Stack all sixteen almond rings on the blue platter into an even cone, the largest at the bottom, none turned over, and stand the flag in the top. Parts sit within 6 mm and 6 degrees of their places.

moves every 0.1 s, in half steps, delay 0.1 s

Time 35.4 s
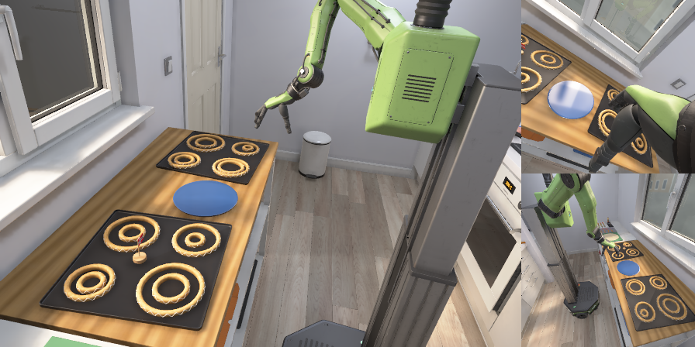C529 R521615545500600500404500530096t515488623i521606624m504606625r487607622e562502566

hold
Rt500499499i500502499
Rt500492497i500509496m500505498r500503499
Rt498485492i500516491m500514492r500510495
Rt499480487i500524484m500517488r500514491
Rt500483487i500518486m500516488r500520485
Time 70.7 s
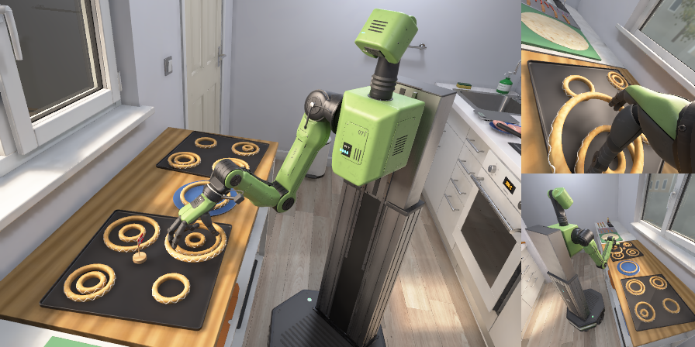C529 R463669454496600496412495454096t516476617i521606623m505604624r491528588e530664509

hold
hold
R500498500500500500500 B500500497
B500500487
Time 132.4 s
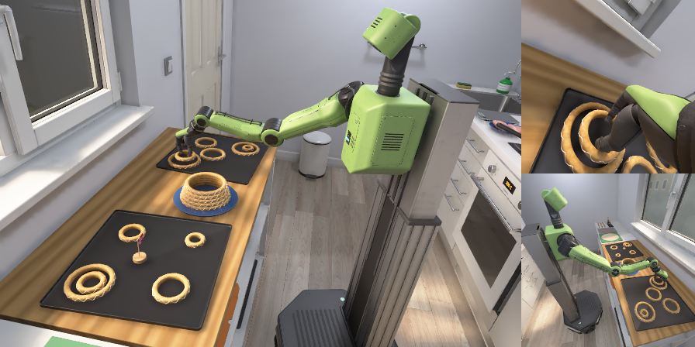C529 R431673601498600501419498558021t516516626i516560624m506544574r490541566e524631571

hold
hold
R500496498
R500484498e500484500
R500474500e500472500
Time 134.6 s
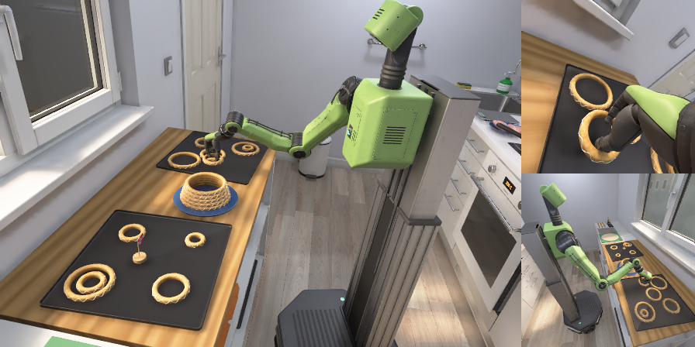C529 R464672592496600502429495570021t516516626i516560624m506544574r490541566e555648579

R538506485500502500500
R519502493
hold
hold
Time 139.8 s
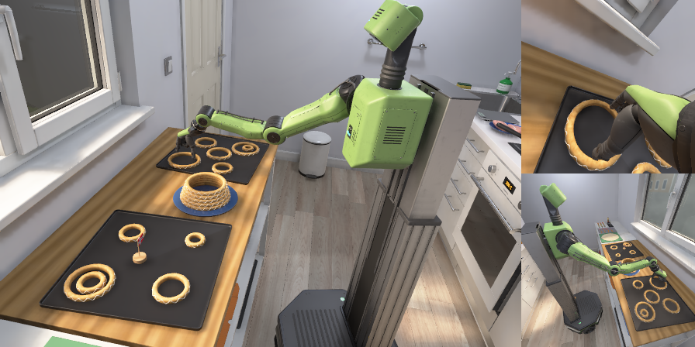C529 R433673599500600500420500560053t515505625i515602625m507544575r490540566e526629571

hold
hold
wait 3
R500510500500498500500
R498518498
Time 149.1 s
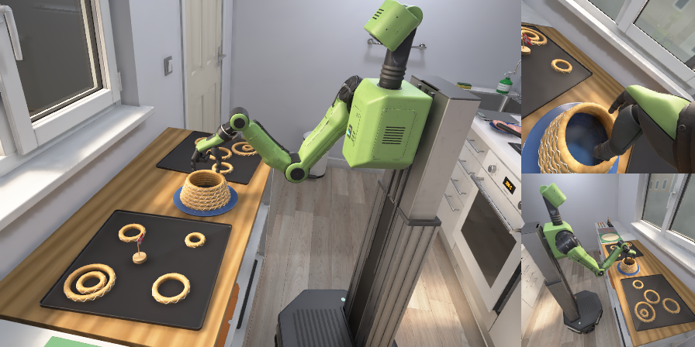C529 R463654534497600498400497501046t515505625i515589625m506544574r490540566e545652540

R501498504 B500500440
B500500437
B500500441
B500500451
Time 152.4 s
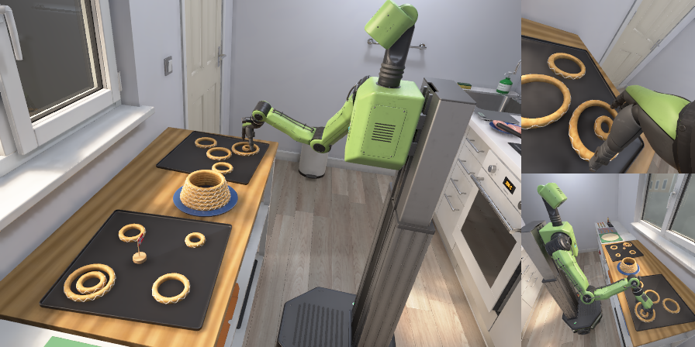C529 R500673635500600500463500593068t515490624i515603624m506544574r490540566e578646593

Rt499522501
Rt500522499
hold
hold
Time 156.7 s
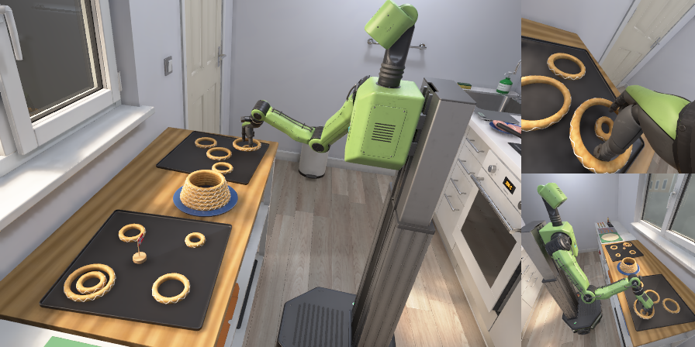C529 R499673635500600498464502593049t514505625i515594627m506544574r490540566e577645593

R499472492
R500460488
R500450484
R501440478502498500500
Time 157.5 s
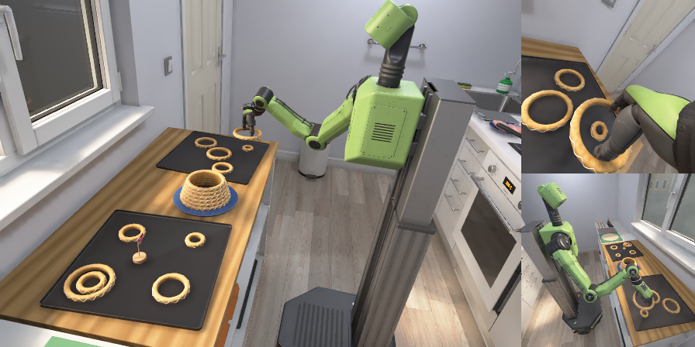C529 R499655627499600500461499592049t514505625i515594627m506544574r490540566e574643594

R501488466502488502500
R501498480
hold
hold
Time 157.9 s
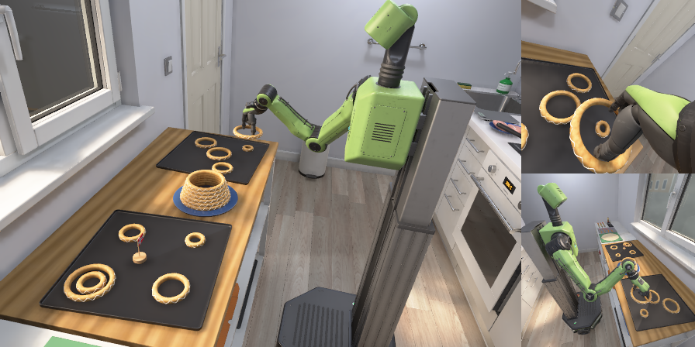C529 R500651621498600501454498589049t514505625i515594627m506544574r490540566e574645592

hold
hold
B499500506
B497500518
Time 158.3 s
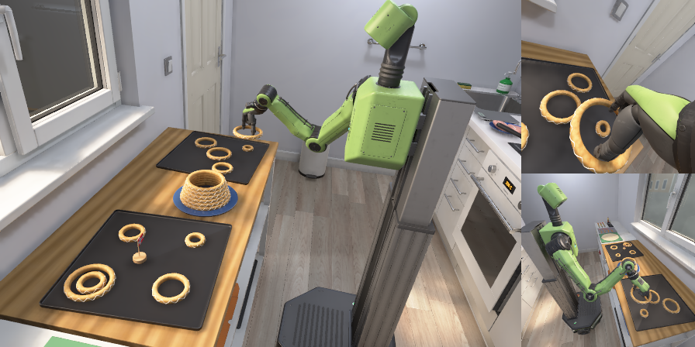C529 R500651621498600501454498589049t514505625i515594627m506544574r490540566e574645592

B495500532
R499498496 B493500544
R499498496500498500500 B491500555
B490499563
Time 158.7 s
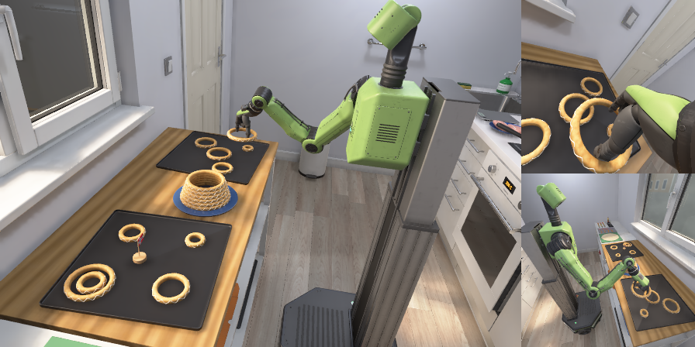C529 R491651611498600501447498585049t514505625i515594627m506544574r490540566e568645588

B489499569
B488499573
R500500498 B488499575
B488499575
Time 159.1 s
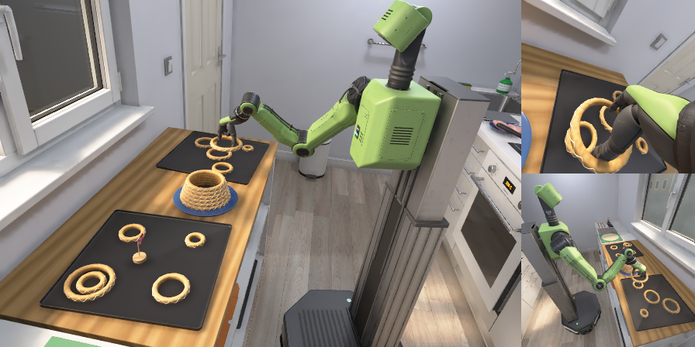C529 R476651583498600501430498571049t514505625i515594627m506544574r490540566e555645577

B489499571
B489499567
B490499559
R500498500 B492499550
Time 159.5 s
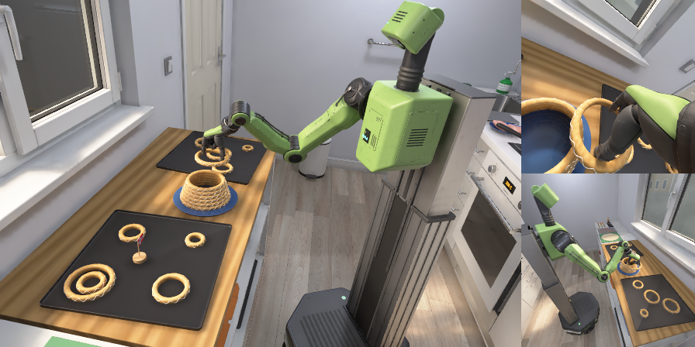C529 R466651551498600500416498554049t514505625i515594627m506544574r490540566e544645562

R500498502 B494500540
B496500528
B497500516
R500500502
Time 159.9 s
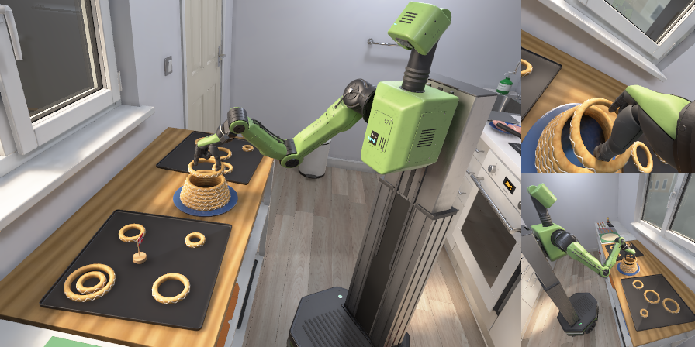C529 R463651532498600500410498543049t514505625i515594627m506544574r490540566e540645553

R502500502
hold
hold
hold
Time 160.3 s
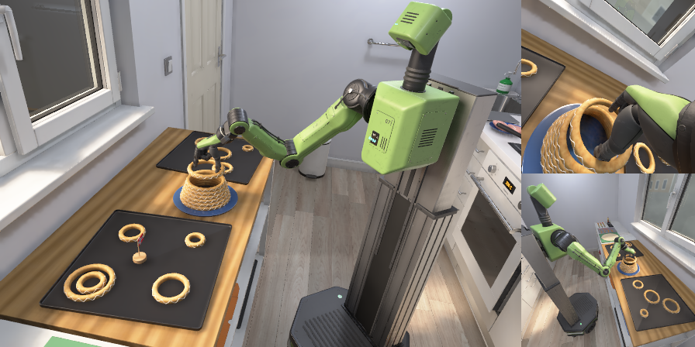C529 R464651531498600500409498542049t514505625i515594627m506544574r490540566e540645553

R499518494500496500500
R497536490500492500500
R499538492500494500500
R501530496500496500500
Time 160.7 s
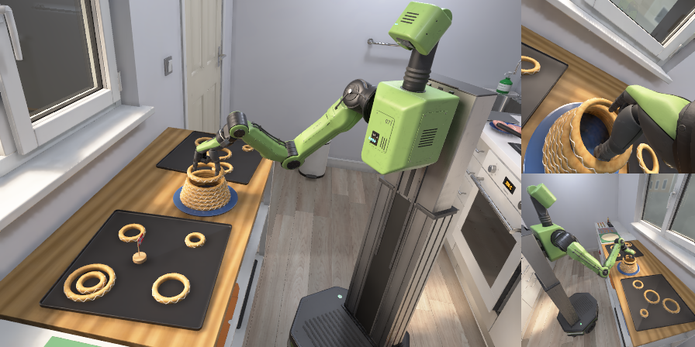C529 R463655530498600500408498539049t514505625i515594627m506544574r490540566e541646553

R500516498
hold
R500500500
hold
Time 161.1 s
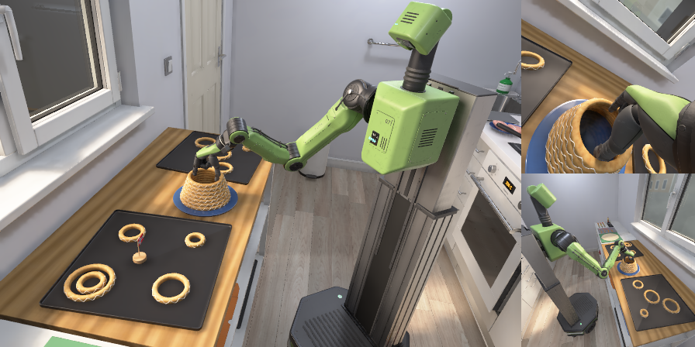C529 R463659529498600500407498538049t514505625i515594627m506544574r490540566e543647553

Rt501501500i500503499
Ri500495498
Rt501502500
Ri500493499
Rt500506500i500500501m500500499r500500499
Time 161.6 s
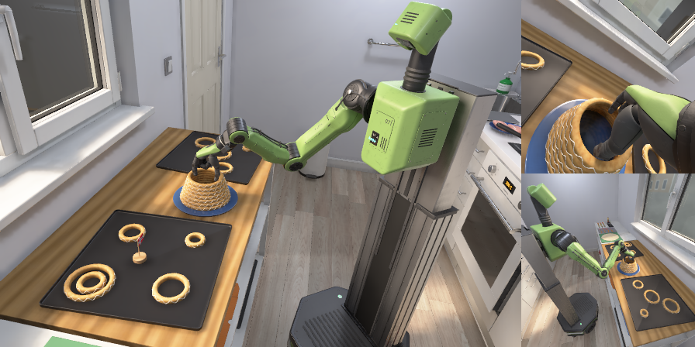C529 R463659529498600500407498538045t515506625i515589625m506544574r490540566e543647553

R500500500t500501500i500498500m499500500r500499500
R500498500t500502500i500495500m500500499r500500499
R500482500500502500500t501505500i501489499m500500497r500500498
R500466500500504500500t500498500i500501500m500500501r500500501
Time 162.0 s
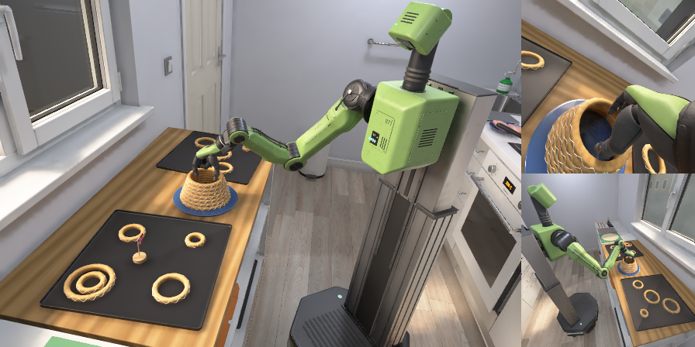C529 R463659529498600500407498538040t515509625i515585626m506544574r490540566e543647553

R500460498m500500501r500500501
R500460498500502500500
R500476500
R500492500
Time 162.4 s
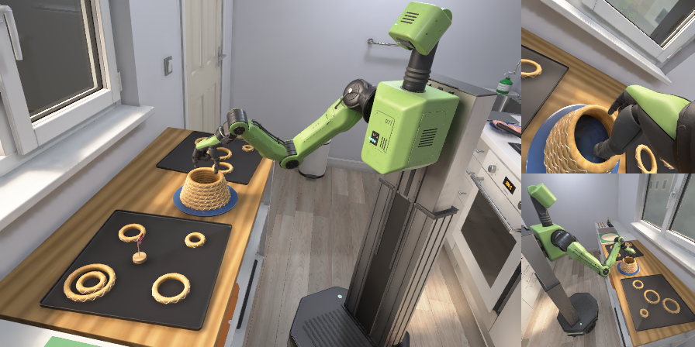C529 R463650529497600500408498540043t515507625i515587626m506544574r490540566e540645552

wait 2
Rt500498500i500502499m500500501
Rt500488499i501513497m500502508r500500506
Rt500474495i503525493m498525534r499509528
Rt500464486i505533487m497565539r497547548
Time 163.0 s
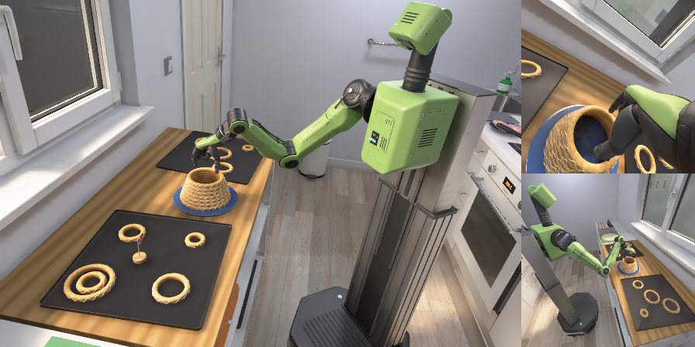C529 R463650529498600500408498540053t515501625i515594624m506544579r490540569e539644552

Rt502468483i505529485m498580524r498575537
Rt500481486m500561503r499576513
Ri502510493
Rt499497497m500512495
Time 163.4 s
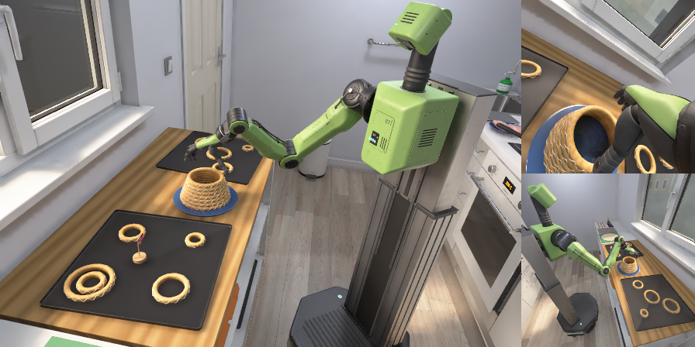C529 R463650529498600500408498540096t516465608i521627609m504623612r488615612e539644552

Rm500506497r500511494
B502500504
B508500514
B516500529
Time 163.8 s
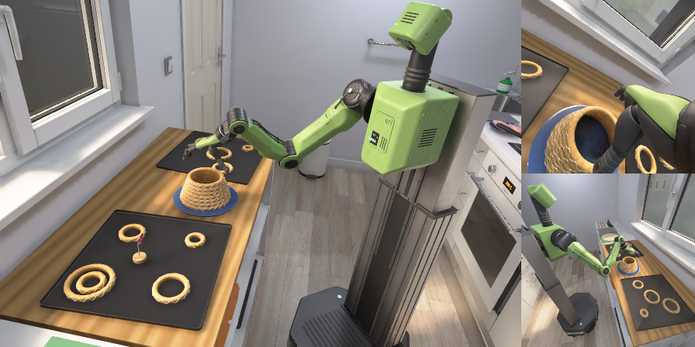C529 R463650528498600500408498539096t515464606i521630607m504630608r488630605e539645551

B524501544
R495502495 B530502556
B535502564
R501500496 B538502567
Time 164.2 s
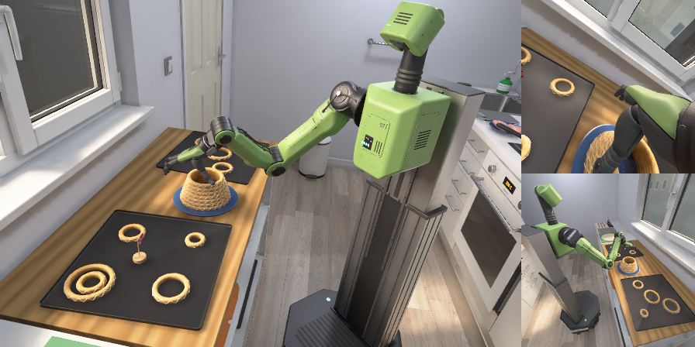C529 R450650499498600499403498525096t515463606i521630607m504630608r488631604e524645535

B539502570
B538503569
B535502564
B530502554
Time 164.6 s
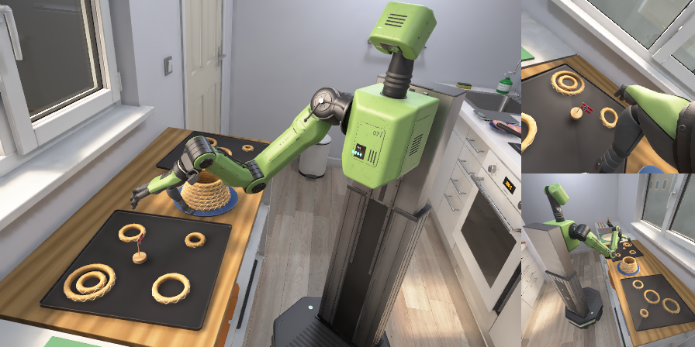C529 R440650453498600499400498504096t515463606i521630607m504630608r488631604e505645505

B523501542
B516501528
R501498504 B508501513
R501498506
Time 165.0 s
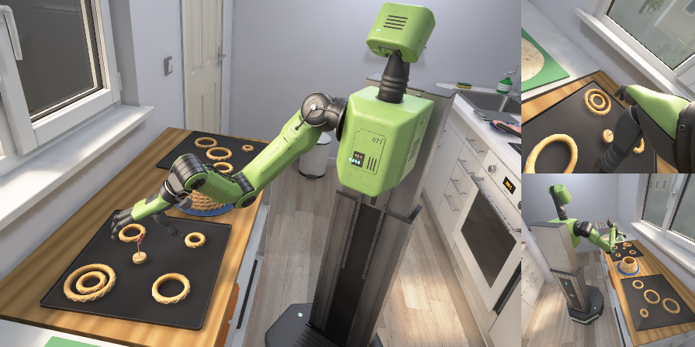C529 R439650428498600499400498493096t515463606i521630607m504630608r488631604e496644484

hold
hold
hold
hold
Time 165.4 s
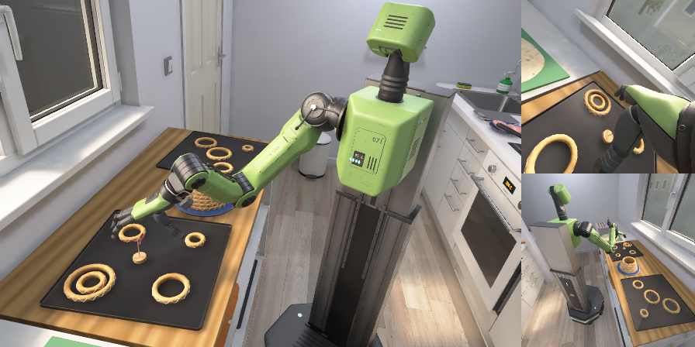C529 R439650429498600499400498493096t515463606i521630607m504630608r488631604e496644484

hold
hold
R482500498t500502501i500499501m500499501r500498502 B500500500
R463502491500502500500t500505505i500495505m500495505r500495504
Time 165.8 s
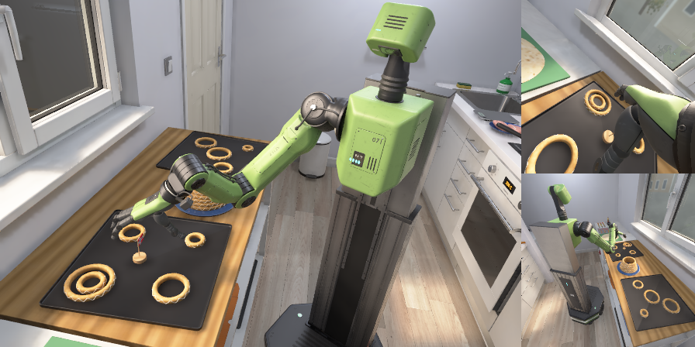C529 R438650429498600499400498493096t515463606i521630607m504630608r488631604e496644483

R443510486502500500500i500495504r500495504
R431520487i500495504m500495504r500495504
R425534486502498502500t500503502i500496503m500496503r500496504
R422548483500494502500t500503502i500497503
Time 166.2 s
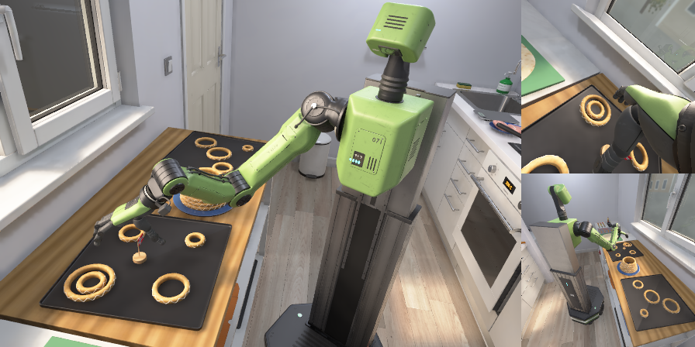C529 R425653426498600500400498493096t515468611i521624612m504625613r488625609e492641480

R424558483502492502500i500500501m501500500
R427562486502492502500t500504503i500497502m500498501
R435560487500492502500t500501500i500499500m500499501
R443554488499492504500t500503501i500495502m500498501
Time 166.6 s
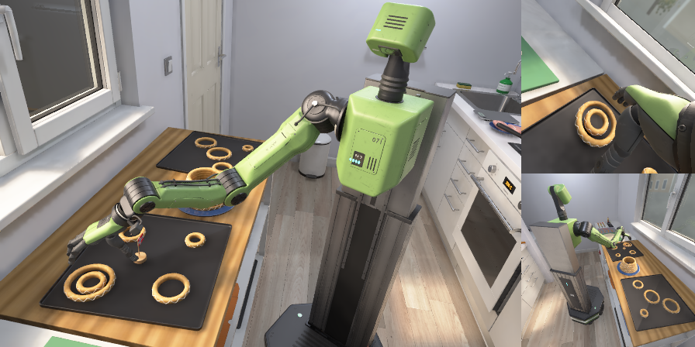C529 R409666422498600502401498487096t515472614i521622614m504623614r488623612e489636474

R453542492499492504500t500509504i500493503m500496501
R466530495500494502500t500498499i499500500m500499500
R482516498t500502502i500499501m500499501
Rt500506503i500496501m500498501
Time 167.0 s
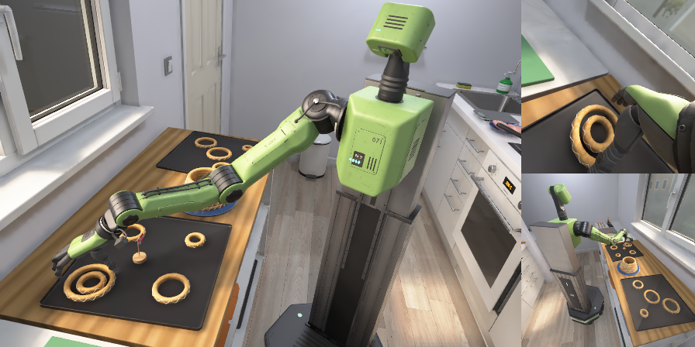C529 R400675421497600502402497482096t515476616i521618616m504620615r488623612e486630468

Rt500510505i500494503m500497502
Rt500495497i500505498m500502499
hold
R500510500500498500500
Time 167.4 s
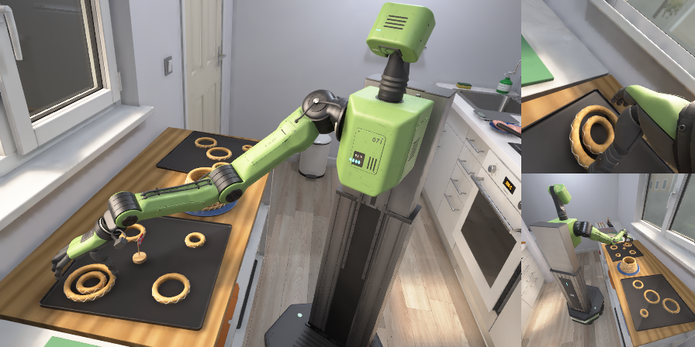C529 R400675421497600501402497482096t515478617i521617616m504619616r488623612e485630468

R500520500
R500524498500498500500
R500522498500498500500
R500522498500498500500
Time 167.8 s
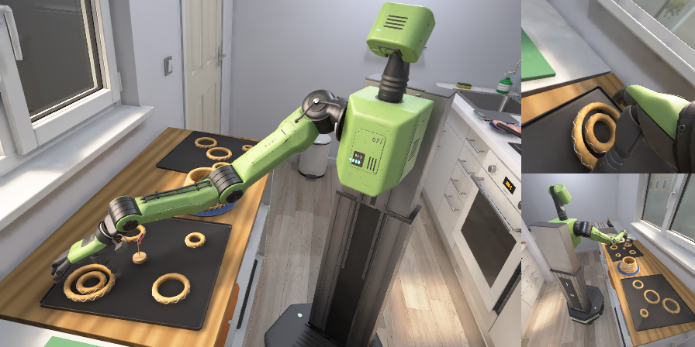C529 R399679420497600501402497481096t515472614i521622614m504622615r488623612e486630468

R500522500500498500500
R500514500500498500500
hold
hold
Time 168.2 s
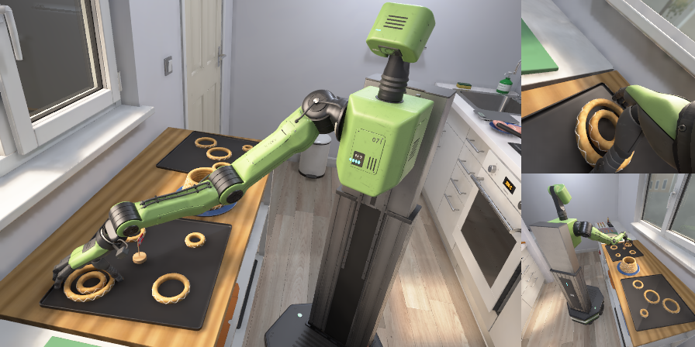C529 R399683420497600501402497479096t515472614i521622614m504622615r488623612e486630467

hold
R500484500
R500468500500502500500
R500462500500504500500
R502466500
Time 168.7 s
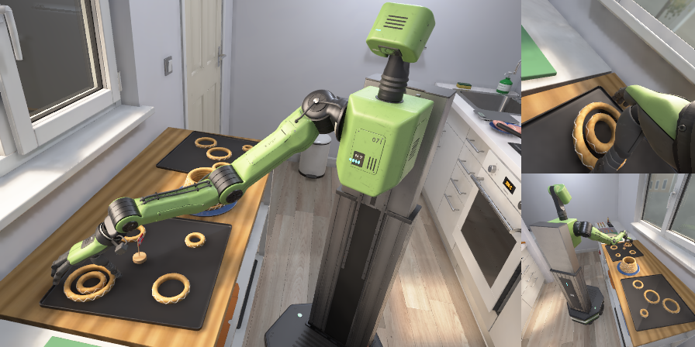C529 R399678420497600501402497481096t515472614i521622614m504622615r488623612e486630467

R500478500
hold
R500500500
hold
hold
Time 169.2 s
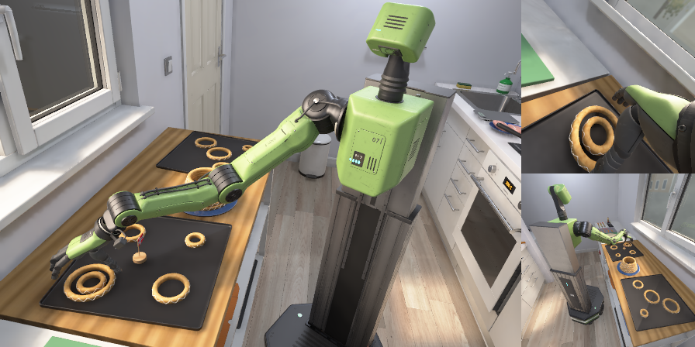C529 R399675420497600502402497481096t515472614i521622614m504622615r488623612e485630468

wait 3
R500510500
R500520500
R502524500500498500500
R502524500
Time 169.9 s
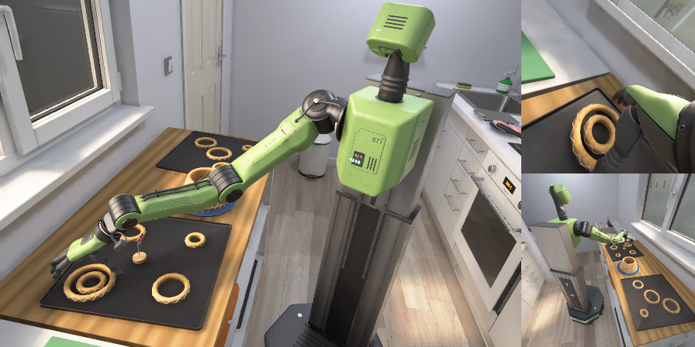C529 R399677420497600501402497481096t515472614i521622614m504622615r488623612e485630468

R500524498500498500500
R500522498
R500514500500498502500
hold
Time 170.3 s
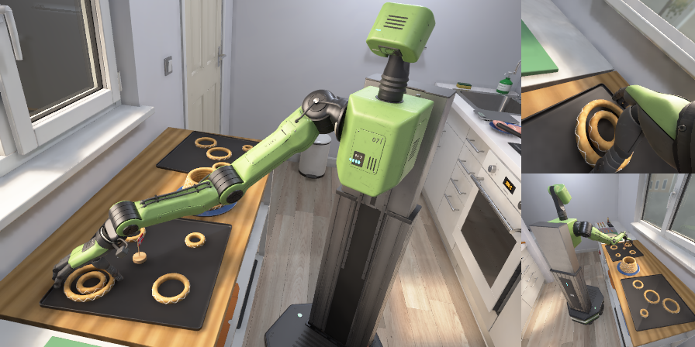C529 R399682420497600501402497480096t515472614i521622614m504622615r488623612e486630467

R500500500500500500500
hold
hold
Rt500504502i500494504m500497503r500495503
Rt500512507i500486509m500489508r500487508
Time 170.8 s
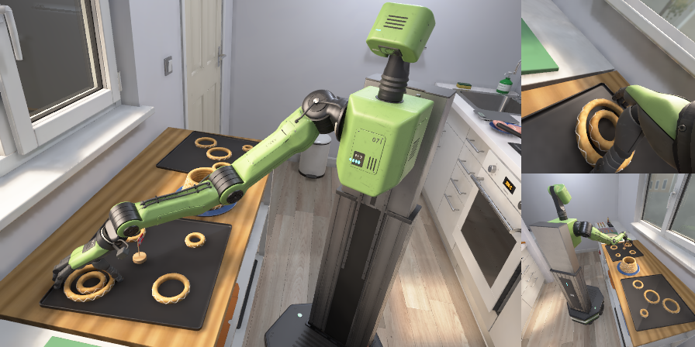C529 R399683420496600501402497479096t515472614i521622614m504622615r488623612e486630467

Rm500489508r500487508
Ri500493504m500489507r500489507
Rt500501501m500497501
Rt500498498i500493503r500495502
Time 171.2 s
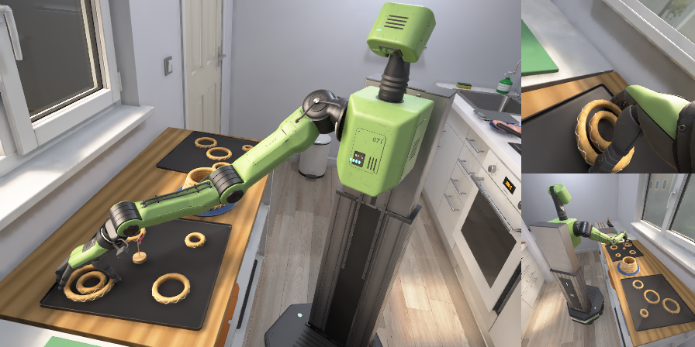C529 R399682420496600501402496479096t515478618i521613621m504614622r488610620e486630467

Rt500502499i500491503m500497499
Rt500508502i500490504m500497500
Ri500492503r500499500
Rt500510504i500490504m500496502r500497501
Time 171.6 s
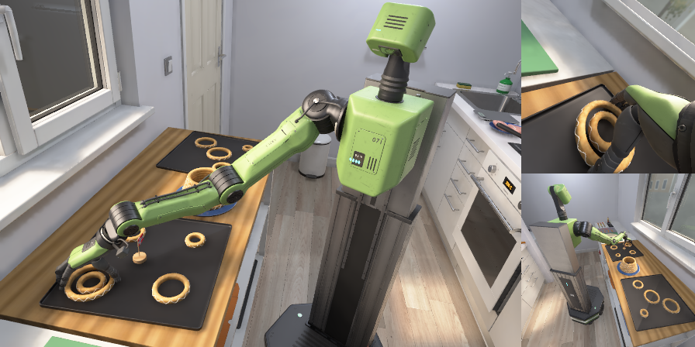C529 R399682420496600501402496479096t515477617i521610622m504611622r488606621e486630467

Rt499509503i500489504
hold
Rt498507502
R502506502
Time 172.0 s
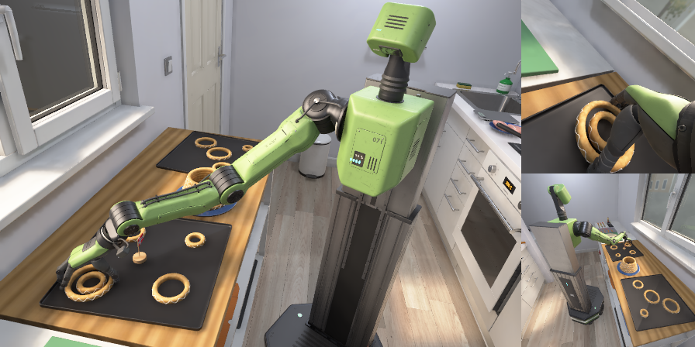C529 R399682420496600501402496479096t516480619i521609623m504610623r488606622e486630467

R502498502
R500488502
R500480500500502500500
R500474500500502500500
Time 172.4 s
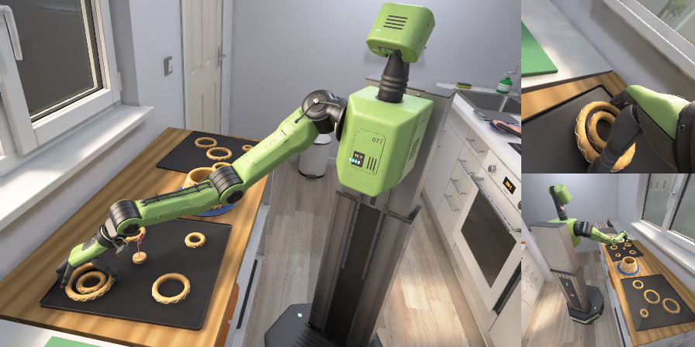C529 R399680420496600501402496480096t515481619i521608623m504610623r488605622e486630468

R502476500
R500476498500502500500
R500486500
hold
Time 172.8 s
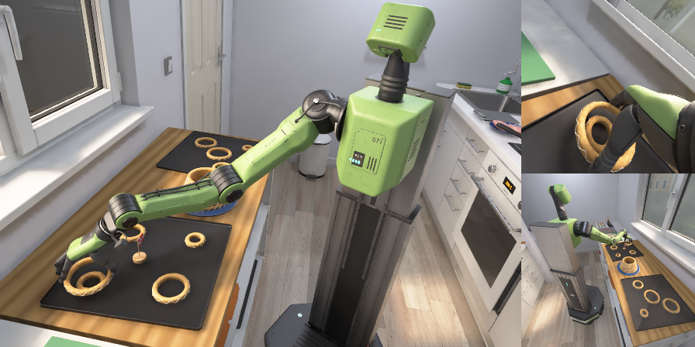C529 R399675420496600501402496481096t515481619i521608623m504610623r488605622e485630468

R500500500
hold
R502498500
R508486501500502500500
R514472504500506500500i499492503r500497501
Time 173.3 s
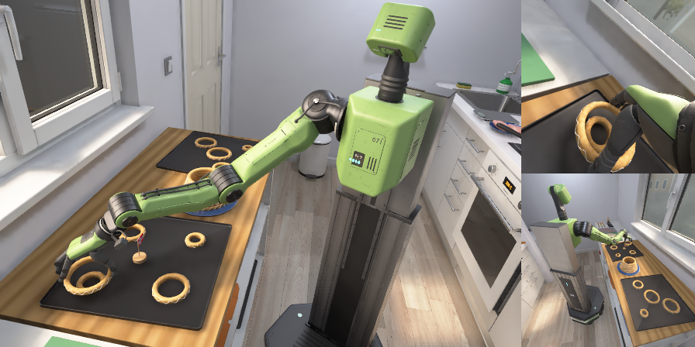C529 R400675420496600501402497481096t515481619i521608623m504610623r488605622e485630468

R519456509498508500500
R527444510498510500500
R535434513498512498500
R543430514498512498500
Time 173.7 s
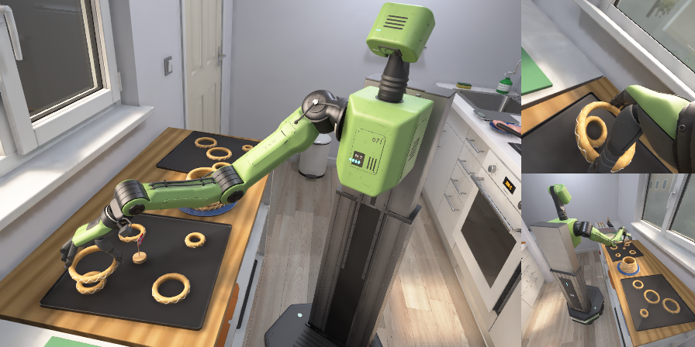C529 R405664422496600500401496488096t515481619i521608623m504610623r488605622e486633472

R546438516498512498500
R548452517498512498500
R544470516498510498500
R537486511498506498500
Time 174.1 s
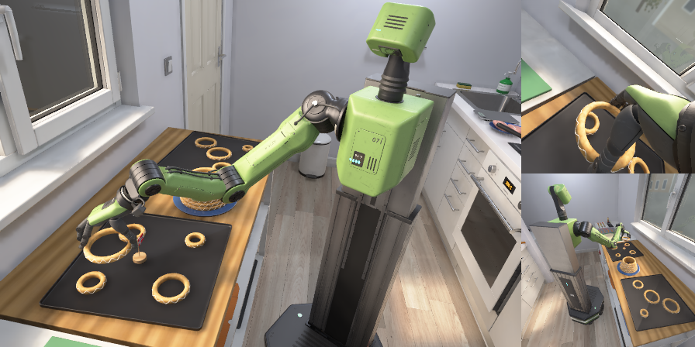C529 R415652426497600499400497497096t515481619i521608623m504609623r488605622e487635476

R522496505
R508500501500502500500
hold
hold
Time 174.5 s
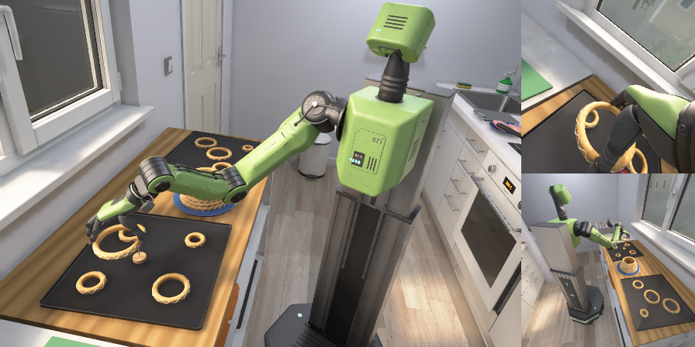C529 R419651427497600498400497500096t515481619i521608623m504609623r488605622e488637478

Rt498507502i499493502m501498500
B494500496
B482500489
R502496502500500500500 B470500482
B459501476
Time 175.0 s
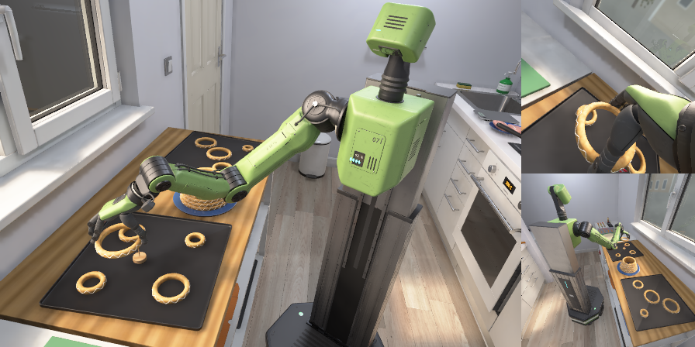C529 R419652431498600499400498501096t515481619i521607623m505609623r488605622e491637482

R505496507 B450501469
Rt499507502i500495502m500499500 B443502466
B439502464
R500498500 B436502462
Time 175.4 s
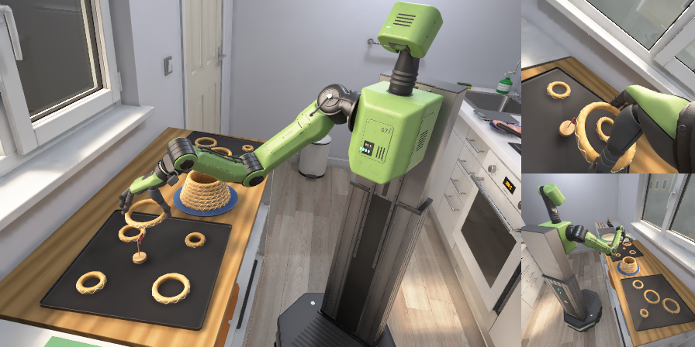C529 R430652464498600499401498510096t515481619i521607623m505609623r488605622e505637507

B437502463
B440502464
B446502467
B454502472
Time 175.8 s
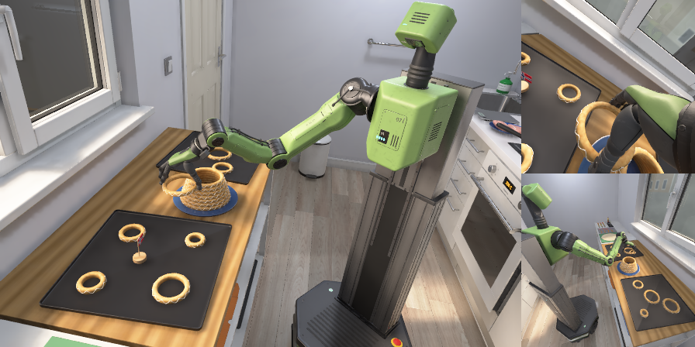C529 R448651504497600499402498521096t515482619i521608623m505610623r487605622e527637538

B463501478
Rm499497500r501496501 B474501487
R499502494 B486500493
hold
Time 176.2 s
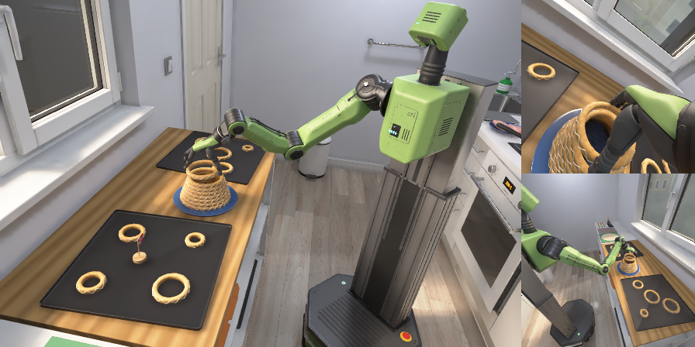C529 R461651527497600499404497528096t515482619i521609623m504610623r488605622e543637556

hold
hold
R500498502
hold
